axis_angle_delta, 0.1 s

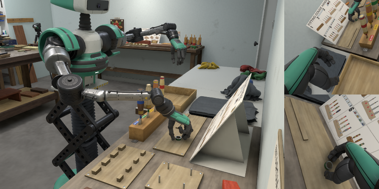R 618 -143 24, 0 0 -100, 76 65 0, 34, tips 15 22 125, 24 71 126, 6 71 126, -10 41 66, -21 39 59. L 436 318 251, 0 -1 -100, -82 57 0, 36, tips 15 -21 124, 24 -72 125, 6 -72 125, -9 -40 66, -21 -39 59. Base. Camera 901 -1038 524, -43 84 -32, 89 45 0

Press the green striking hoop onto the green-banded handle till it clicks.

right position: 0.0 0.0 0.0; gripper: 2.4; thumb: 0.0 0.6 0.0; index: 0.0 -0.7 0.0; middle: 0.0 -0.5 0.0; ring: 0.0 0.0 0.0; little: 0.0 0.0 0.0
left position: 0.0 0.0 0.0; gripper: 3.6; thumb: -0.1 0.0 0.0; little: 0.0 0.0 0.0
